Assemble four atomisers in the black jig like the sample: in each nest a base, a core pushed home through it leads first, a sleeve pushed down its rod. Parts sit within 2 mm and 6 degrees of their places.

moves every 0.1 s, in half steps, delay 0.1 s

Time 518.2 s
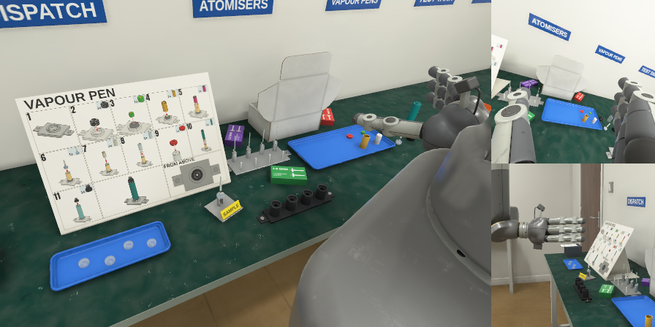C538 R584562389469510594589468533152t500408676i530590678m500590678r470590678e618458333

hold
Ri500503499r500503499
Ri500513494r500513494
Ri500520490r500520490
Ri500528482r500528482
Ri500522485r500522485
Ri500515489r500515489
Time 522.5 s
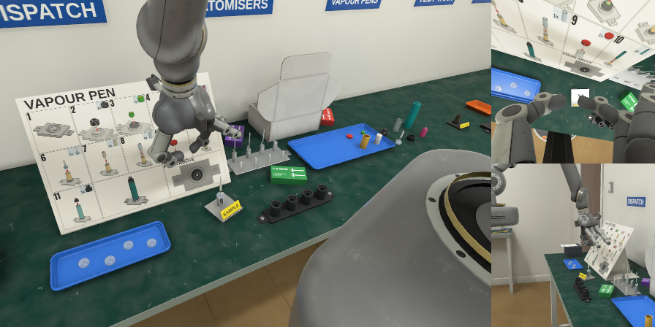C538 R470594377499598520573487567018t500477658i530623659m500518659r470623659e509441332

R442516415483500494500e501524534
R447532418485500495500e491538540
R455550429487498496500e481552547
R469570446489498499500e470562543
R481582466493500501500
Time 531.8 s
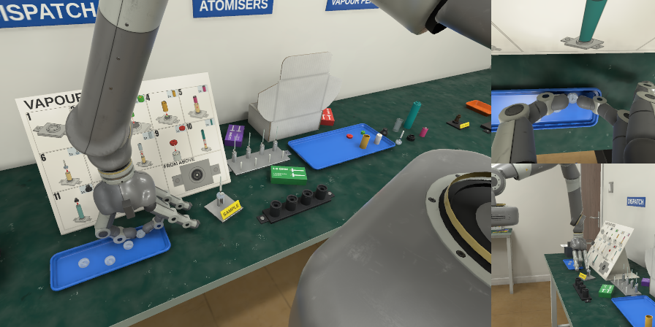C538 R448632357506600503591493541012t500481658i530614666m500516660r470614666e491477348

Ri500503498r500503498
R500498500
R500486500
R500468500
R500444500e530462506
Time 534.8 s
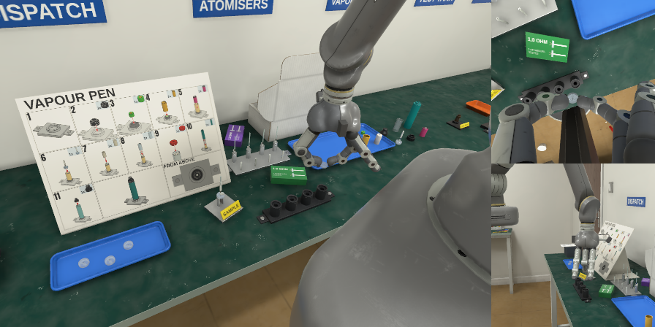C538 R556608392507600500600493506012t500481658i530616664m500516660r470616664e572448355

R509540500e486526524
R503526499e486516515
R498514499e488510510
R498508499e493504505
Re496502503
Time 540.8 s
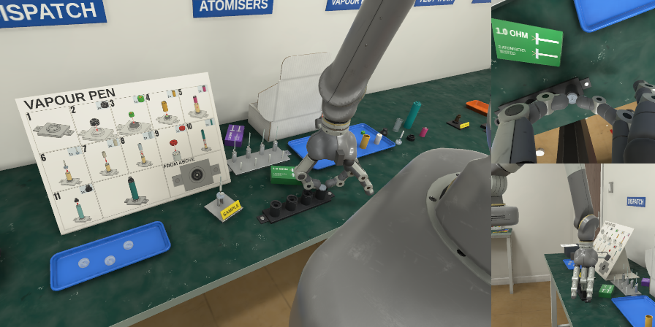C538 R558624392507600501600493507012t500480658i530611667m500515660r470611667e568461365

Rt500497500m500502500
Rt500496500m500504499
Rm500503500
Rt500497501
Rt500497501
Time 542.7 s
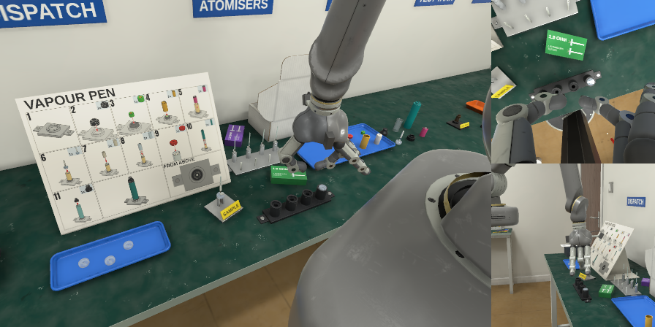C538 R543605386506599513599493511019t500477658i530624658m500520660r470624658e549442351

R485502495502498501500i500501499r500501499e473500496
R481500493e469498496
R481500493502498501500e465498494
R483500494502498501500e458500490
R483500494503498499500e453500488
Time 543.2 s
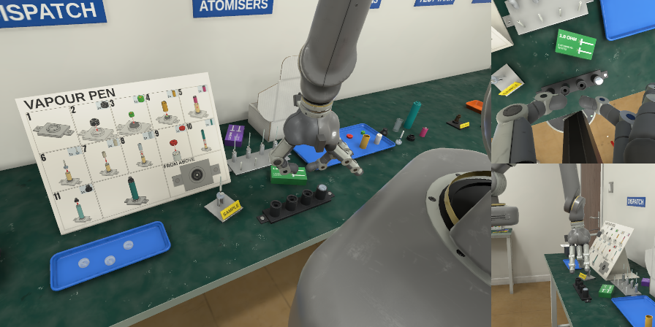C538 R539605385505599515599493513019t500478658i530625657m500520660r470625657e542442350

R482500491503496499500e440502486
R484504488e419506480
R482502491502498501500e405510471
R470498494504496500500e402512463
R453496486506494501500
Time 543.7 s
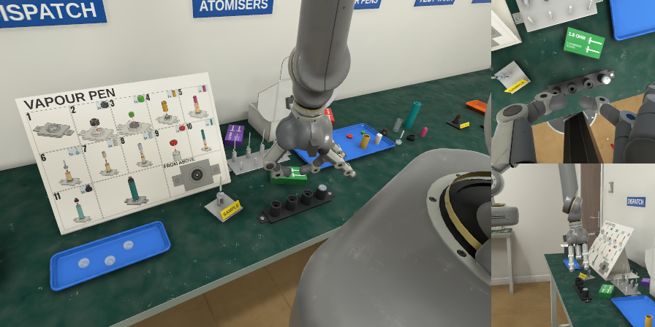C538 R533606382504598517599494516019t500478658i530625657m500520660r470625657e518443342

R443498480506494501500
R436500475507492499500
R421500470507490499500
R405500466508488502500
R401500462506488501500
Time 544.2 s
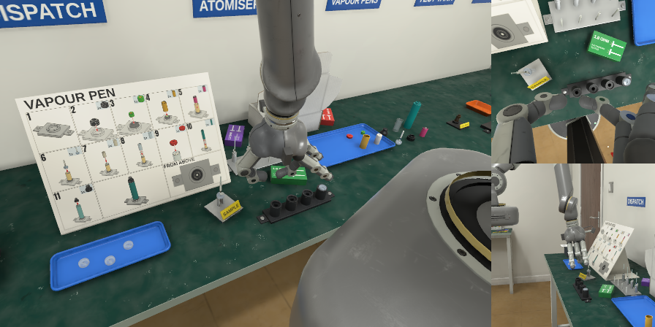C538 R515605376501597523597493523019t500478658i530625657m500520660r470625657e496446325

R401500462502488501500
R402500464500488500500
R401502466498486499500
R400502464494486499500
R399500465492488498500e544490551
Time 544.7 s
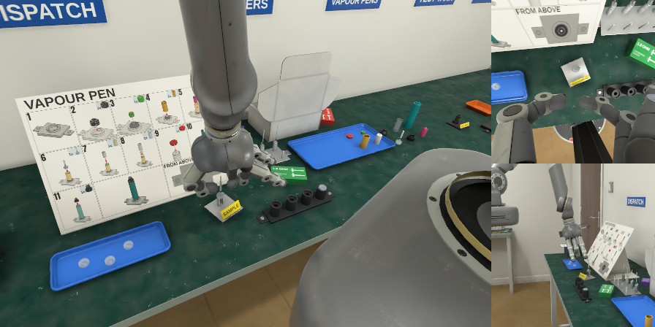C538 R487606365499597524594492534019t500478658i530625657m500520660r470625657e494444319

R403498470492488498500e538500554
R403498465490486497500e530510557
R401500466488486496500e517522555
R402506467487486496500e499536547
R408524470487486496500
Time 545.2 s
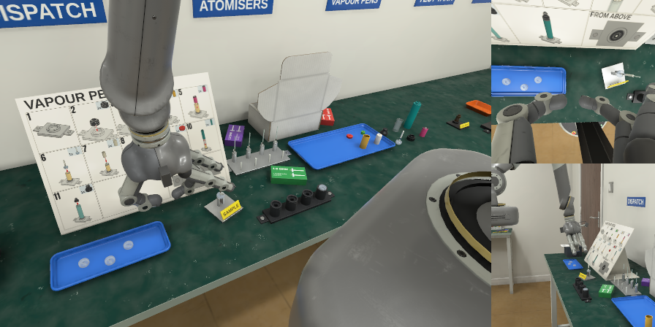C538 R460606355501599516588492546019t500478658i530625657m500520660r470625657e499449332

R417544470487488496500
R441564480489494495500
R465570489491498496500
R485558495492500498500
R496538500496500500500
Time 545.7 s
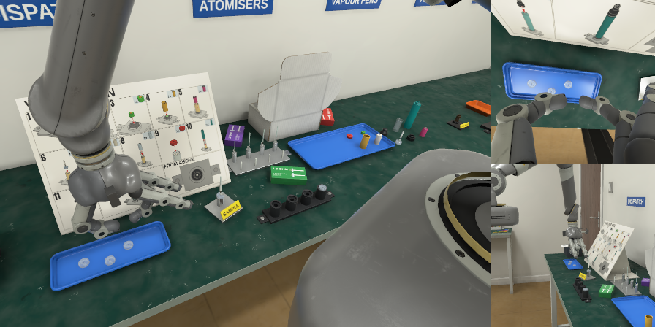C538 R444620349506600505584492553019t500478658i530625657m500520660r470625657e491468342

R502516501
R500504500
R500500500
hold
hold
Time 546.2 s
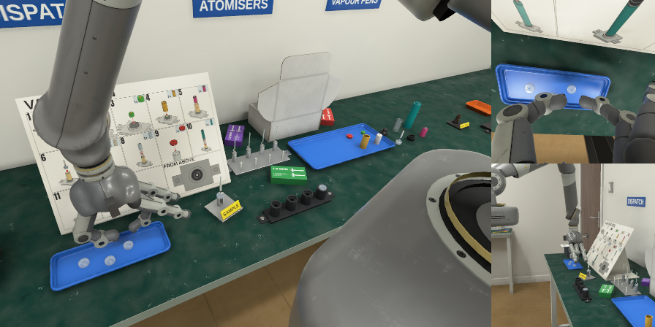C538 R443624349506600504584493553019t500478658i530625657m500520660r470625657e490470342

R500502500
R500518500
R500536500
R500540500
R501532498
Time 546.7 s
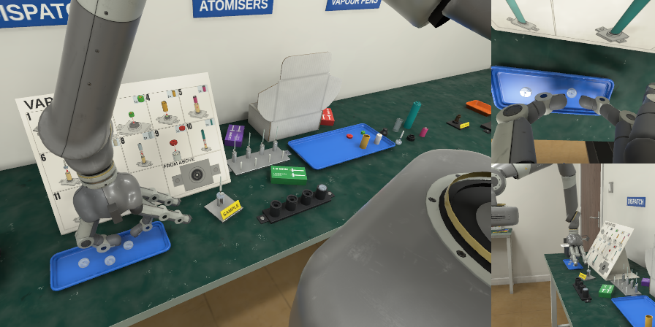C538 R444630349506600504584493553019t500478658i530625657m500520660r470625657e488475343

R500516500500500500500
hold
hold
R500500500t500504500m500496500
Rt500505500m500495500
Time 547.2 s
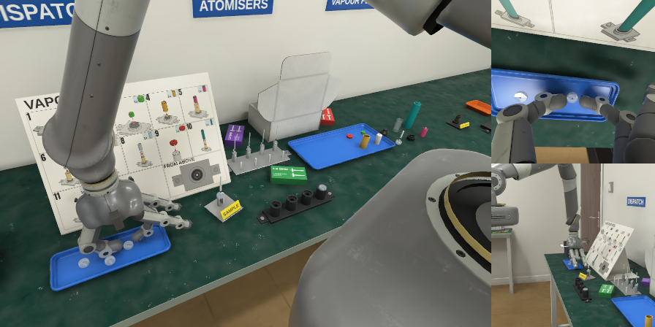C538 R443632349506600504584493553018t500478658i530625657m500520660r470625657e487476343

R500502500m500495500
Rt500504500m500495500
Rt500500499m500498499
Ri500497503m500497498r500497503
Ri500494505r500494505
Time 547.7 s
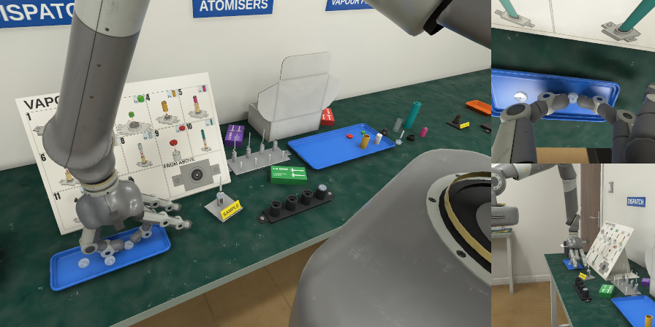C538 R443632349506600504584493553012t500481658i530625657m500516661r470625657e487477343

Rt500502499i500494505m500496498r500494505
Ri500495504r500495504
Ri500495504m500497499r500495504
Ri500494504r500494504
R500498500
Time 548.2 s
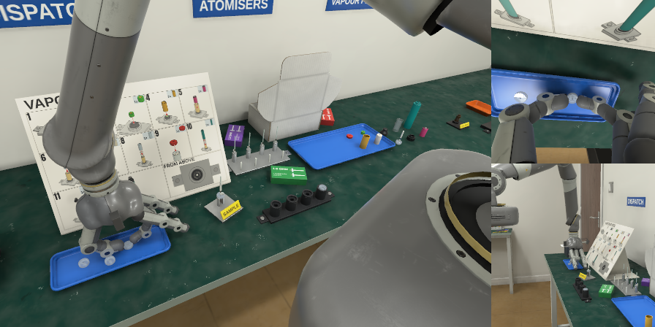C538 R443632349506600504584493553012t500481658i530616664m500516660r470616664e487477343

R500486500
R502470501i500497502r500497502
R508446502
R518432504500502500500
R544440515498510499500
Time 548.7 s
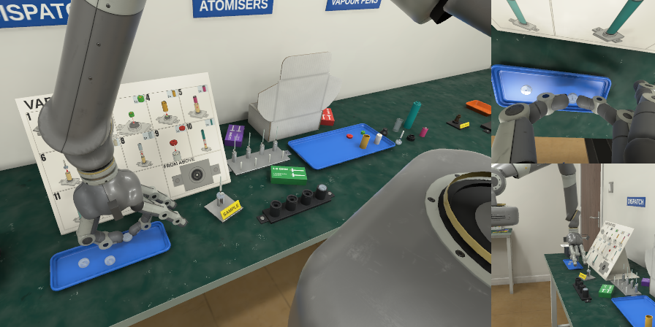C538 R445622350506600504585493553012t500481658i530611668m500516660r470611668e492468343

R570458526498518499500
R589480533498524499500
R598494536500526500500
R603500536500524500500
R603500536498524499500
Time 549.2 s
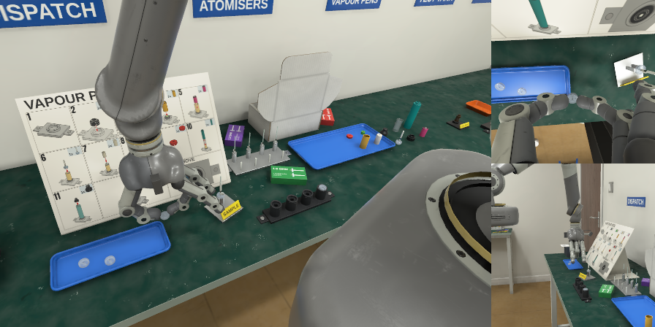C538 R469616358506600503594493534012t500481658i530610668m500516660r470610668e505457347

R604500538499524497500
R604500538501524498500e544484515
R603500536500522500500e546484516
R603500536500518500500
R604500538499510497500
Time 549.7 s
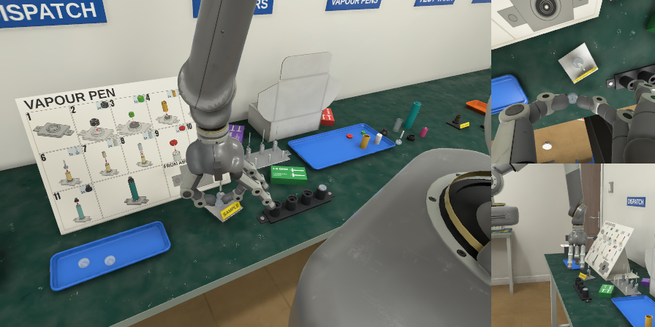C538 R497616369507600501599493513012t500481658i530610668m500516660r470610668e519453353

R602500537500504500500
R602500537500504500500
R603500536
R603500536501502498500
R603500536501504498500
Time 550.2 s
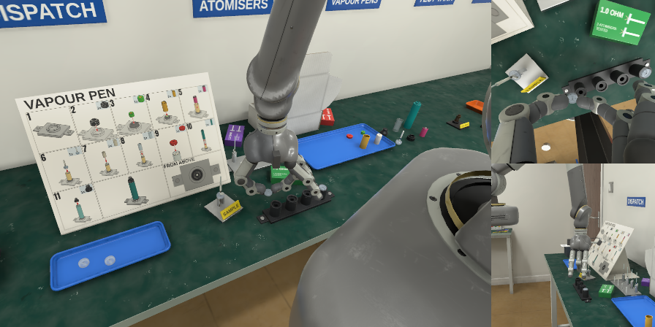C538 R523616378507600500599493510012t500481658i530610668m500516660r470610668e536452358

R601500535e578502510
R593502533500502500500e572504507
R568514525
R538526514
R515528505501502498500
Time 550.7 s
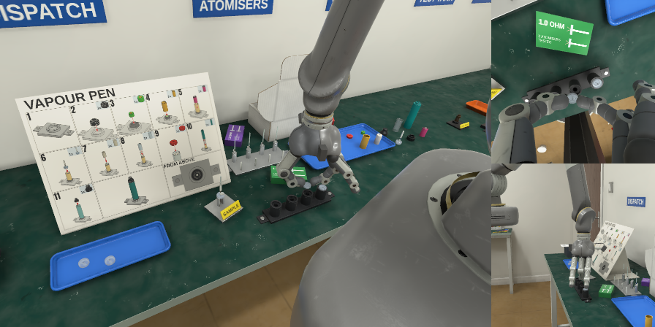C538 R546618386507600500599493508012t500481658i530610668m500516660r470610668e555454361

R504520502
R500512500500500500500
R498508499
hold
hold
